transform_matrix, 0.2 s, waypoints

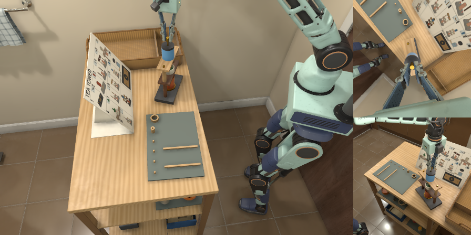R 639 -29 325, 1 1 -100, 100 6 1, 15. Base. Camera 308 851 969, 19 -58 -79, -95 -31 0
matrix: -0.061 0.998 0.008 0.639 0.998 0.061 0.015 -0.029 0.014 0.009 -1.000 0.325; gripper: 0.015
base: 0.000 0.000 0.000

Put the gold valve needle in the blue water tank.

matrix: -0.061 0.998 -0.001 0.639 0.998 0.061 0.014 -0.029 0.014 0.000 -1.000 0.315; gripper: 0.010
